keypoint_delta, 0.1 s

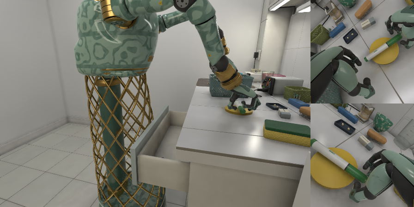R 306 189 542, 7 97 24, 96 -1 -27, 21, tips 14 16 91, 14 63 91, 5 36 61. L 284 114 669, -31 95 -7, -94 -30 17, 20, tips 13 -16 90, 14 -63 91, 6 -36 62. Camera 957, 0 28 96, 100 1 0

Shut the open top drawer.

R495483498496501500505501498t500500500i500500500m500500501 L500500500t500501500i500500500m500500499
